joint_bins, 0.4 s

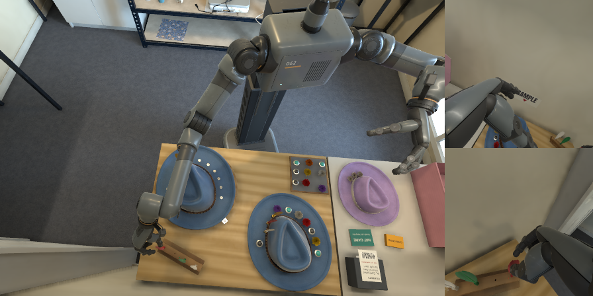R joints 23 41 13 63 25 -63 60, 617 -630 1008, 34 31 -89, 37 -91 -17, 6, tips 17 30 124, 25 62 125, 6 44 75, -13 41 67. L joints 40 73 -6 124 -102 62 -87, 499 76 1391, 20 -83 -52, -96 -27 5, 96, tips 17 13 122, 29 -106 123, 6 -107 125, -18 -107 121. Torso joints 800. Base. Camera 657 -420 1963, -38 10 -92, 17 98 4

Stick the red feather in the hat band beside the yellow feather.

128 128 128 128 128 128 128 3 128 133 128 128 124 128 128 128 128 128 128 128 128 128 128 128 128 128 128 255 128 128 128 128 128 128 128 128 128 128 128 128 128 128 128 128
